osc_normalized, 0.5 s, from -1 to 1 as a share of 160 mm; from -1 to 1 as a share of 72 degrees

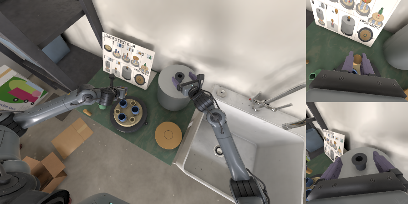R 656 6 285, 74 60 -32, 63 -78 0, 94. L 518 327 190, 65 7 -75, 11 -99 0, 24. Base. Head 20 66. Camera 216 20 860, 38 14 -91, 34 -94 0

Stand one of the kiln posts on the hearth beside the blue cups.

[0.000, 0.000, 0.000, 0.000, 0.000, 0.000, -1.00, -0.132, -0.322, -0.255, 0.001, 0.000, -0.039, 0.70, 0.000, 0.000, 0.000, 0.000, 0.000]
